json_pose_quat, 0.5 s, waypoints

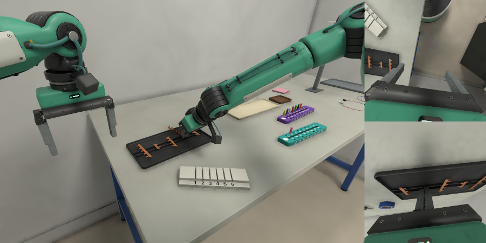R 653 -260 32, 61 6 -79, -9 100 0, 1. L 577 70 172, 0 0 -100, 0 100 0, 110. Camera 164 105 404, 72 -52 -47, -58 -81 0
{"right": {"position": [0.653, -0.260, 0.032], "rotation": [0.323, -0.042, 0.945, 0.017], "gripper": 0.001}, "left": {"position": [0.577, 0.070, 0.172], "rotation": [0.001, 0.000, -1.000, -0.001], "gripper": 0.110}}

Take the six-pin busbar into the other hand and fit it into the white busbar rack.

{"right": {"position": [0.652, -0.261, 0.053], "rotation": [0.323, -0.059, 0.944, 0.022], "gripper": 0.000}, "left": {"position": [0.574, 0.060, 0.170], "rotation": [0.002, -0.024, -1.000, -0.001], "gripper": 0.074}}
